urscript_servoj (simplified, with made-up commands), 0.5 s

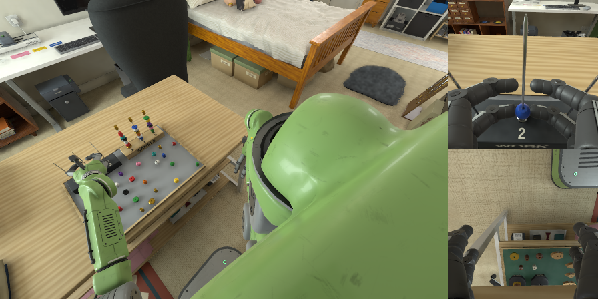R joints 51 -33 65 81 118 150 -22, 286 -449 -5, 0 0 -100, 1 100 0, 126, tips 18 -74 147, 18 74 147, -18 74 147, -18 -74 147. L joints -21 2 40 60 138 47 -70, 731 30 73, 91 -1 -41, -1 -100 0, 13, tips 18 15 131, 18 -14 131, -18 -15 131, -18 15 131. Torso joints 637. Base. Camera 82 -56 675, 40 -44 -81, -74 -68 0
right: servoj([0.8871, -0.5724, 1.1423, 1.4086, 2.0667, 2.6135, -0.3826])
right: rq_move(0)
right: set_thumb([0.018, -0.074, 0.147])
right: set_index([0.018, 0.074, 0.147])
right: set_middle([-0.018, 0.074, 0.147])
right: set_ring([-0.018, -0.074, 0.147])
left: servoj([-0.3712, 0.0313, 0.6936, 1.0386, 2.4107, 0.8157, -1.2236])
left: rq_move(229)
left: set_thumb([0.018, 0.015, 0.131])
left: set_index([0.018, -0.014, 0.131])
left: set_middle([-0.018, -0.015, 0.131])
left: set_ring([-0.018, 0.015, 0.131])
set_torso([0.637])
set_base([0.000, 0.000, 0.0000])

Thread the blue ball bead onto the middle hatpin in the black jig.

left: servoj([-0.3711, 0.0374, 0.6781, 1.0300, 2.4060, 0.7982, -1.2057])
left: set_middle([-0.018, -0.006, 0.127])
left: set_ring([-0.018, 0.007, 0.127])
set_base([0.000, 0.000, -0.0001])
